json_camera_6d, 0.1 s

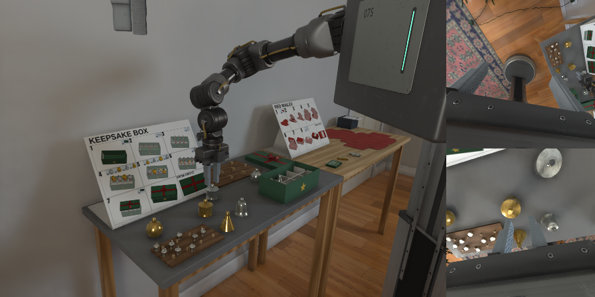R -38 107 1035, -2 95 31, 71 -20 67, 28. L -125 -172 427, -3 95 31, -8 -31 95, 110. Base. Camera 546, 3 -95 -31
{"right": {"position": [-0.038, 0.107, 1.035], "rotation": [-0.702, -0.235, 0.672, 0.712, -0.200, 0.673], "gripper": 0.028}, "left": {"position": [-0.125, -0.172, 0.427], "rotation": [-0.996, -0.005, -0.091, -0.085, -0.311, 0.946], "gripper": 0.110}, "base": [0.000, 0.000, 0.000]}

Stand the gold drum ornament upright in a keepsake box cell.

{"right": {"position": [-0.057, 0.113, 1.022], "rotation": [-0.703, -0.237, 0.670, 0.711, -0.198, 0.675], "gripper": 0.028}, "left": {"position": [-0.126, -0.172, 0.427], "rotation": [-0.996, -0.005, -0.091, -0.085, -0.311, 0.947], "gripper": 0.110}, "base": [0.000, 0.000, -0.001]}
